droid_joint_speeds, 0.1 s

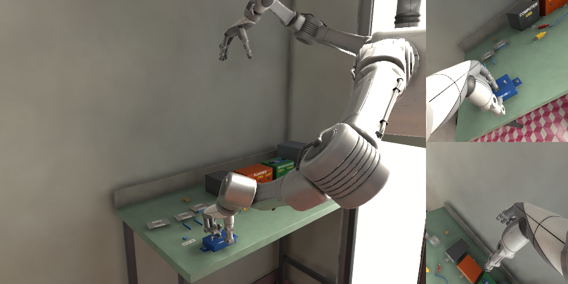R joints 102 39 -56 86 -109 99 -116, 619 10 563, 0 0 -100, 100 0 0, 104, tips 9 -10 133, 25 112 135, 7 113 135, -11 113 131. L joints -6 70 -40 117 25 -28 43, 437 389 22, -2 -10 -99, -95 30 -1, 11, tips 16 -31 122, 18 -70 123, 6 -47 80, -11 -43 71. Torso joints 852. Camera -36 1087 522, 57 -79 -23, -82 -58 -2

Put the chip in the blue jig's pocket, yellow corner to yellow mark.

[0.00, 0.00, 0.00, 0.01, 0.00, 0.00, 0.00, 0.00, 0.000, 0.000, 0.000, 0.000, 0.000, 0.000, 0.000, 0.000, 0.000, 0.000, 0.000, 0.000, -0.02, 0.10, 0.05, 0.13, 0.03, -0.05, 0.05, 0.84, -0.010, 0.040, 0.000, -0.010, -0.040, 0.001, 0.000, 0.000, 0.000, 0.000, 0.000, 0.000, 0.000]
